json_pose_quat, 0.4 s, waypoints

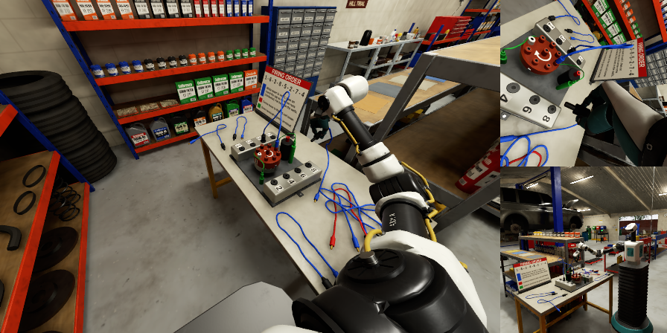R 457 -600 257, -14 -23 -96, 99 -5 -13, 5, tips 15 34 123, 15 64 125, 6 45 62, -10 43 56, -22 42 51. Base. Head -30 42. Camera 76 -48 651, 62 -37 -69, -50 -87 1
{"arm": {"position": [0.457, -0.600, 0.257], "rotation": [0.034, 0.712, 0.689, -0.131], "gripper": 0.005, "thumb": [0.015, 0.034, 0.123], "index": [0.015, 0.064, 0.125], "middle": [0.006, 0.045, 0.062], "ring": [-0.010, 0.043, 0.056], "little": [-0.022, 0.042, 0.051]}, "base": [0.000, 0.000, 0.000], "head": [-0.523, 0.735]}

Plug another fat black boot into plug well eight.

{"arm": {"position": [0.444, -0.553, 0.320], "rotation": [0.177, 0.721, 0.606, -0.287], "gripper": 0.000, "thumb": [0.020, 0.072, 0.102], "index": [0.024, 0.022, 0.100], "little": [-0.021, 0.041, 0.052]}}
